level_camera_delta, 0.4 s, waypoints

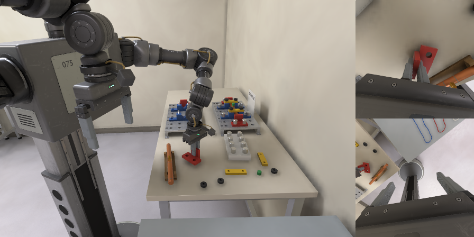R -164 222 420, 0 100 0, -42 0 -91, 110. L 49 567 806, 0 100 0, -76 0 -65, 12. Camera 611, -3 43 90, 100 6 0

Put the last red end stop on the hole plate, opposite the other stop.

R500499501500500500500 L475464646500447500488
